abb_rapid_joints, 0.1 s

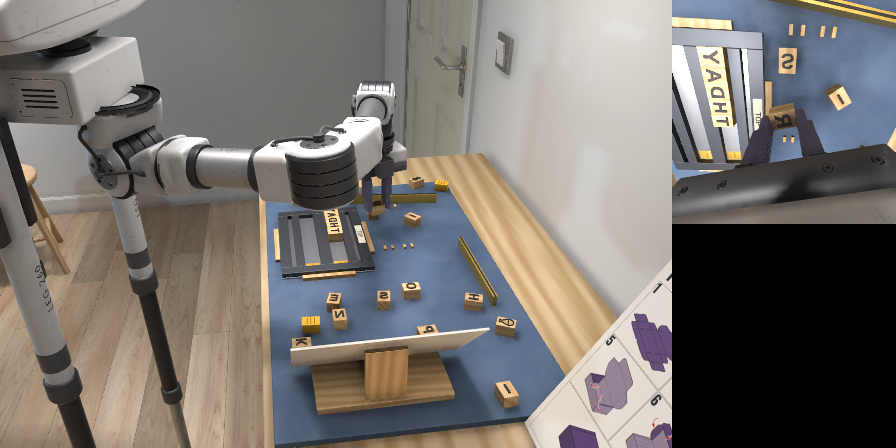R joints 22 97 -90 113 -84 86 -32, 617 263 82, 1 1 -100, 84 54 1, 29. Torso joints 656. Base. Camera 744 -839 677, -16 85 -50, 98 18 -3
MoveAbsJ [21.7,97.0,-90.3,112.7,-84.2,86.5,-31.8], vmax, fine, tool0;
g_MoveTo 29.0;
Set_torso [656.2];
Set_base [0.0,0.0,0.0];

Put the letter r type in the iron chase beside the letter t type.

MoveAbsJ [29.6,97.3,-89.9,124.5,-83.9,85.8,-18.5], vmax, fine, tool0;
g_MoveTo 23.0;
Set_torso [657.8];
Set_base [-0.1,-0.1,0.0];
